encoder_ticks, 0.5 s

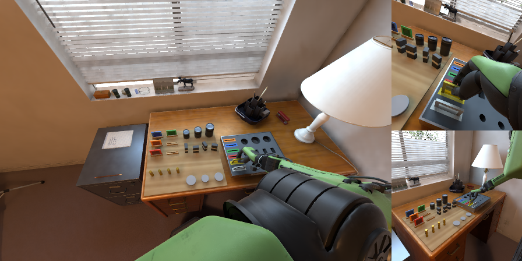R joints -43 56 98 -10 82, 318 -420 91, 20 24 -95, 93 -36 11, 0, tips 15 38 124, 22 53 125, 5 53 124, -10 43 56. Torso joints 824. Base. Head -28 52. Camera 116 -36 812, 54 -29 -79, -47 -88 0
1559,2691,3169,1932,2983,0,15,38,124,22,53,125,5,53,124,-10,43,56,824,0,0,2048,1730,2639

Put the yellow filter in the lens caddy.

1585,2646,3137,1956,2930,0,17,57,117,20,42,120,5,45,120,-10,42,56,824,0,0,2048,1732,2639
